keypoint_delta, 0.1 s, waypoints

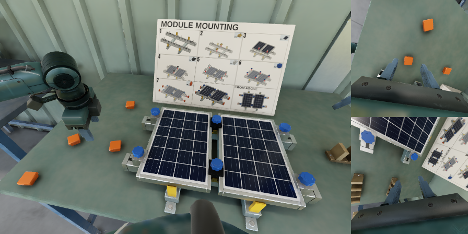R 399 248 274, 8 86 50, -46 -41 79, 46. L -256 362 341, -11 98 16, -9 -17 98, 60. Base. Head 8 43. Camera 509, 0 68 73, 100 0 0

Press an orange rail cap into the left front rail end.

R507496497501501499501501499 L474509507456491495530503524 B500500500 E499500
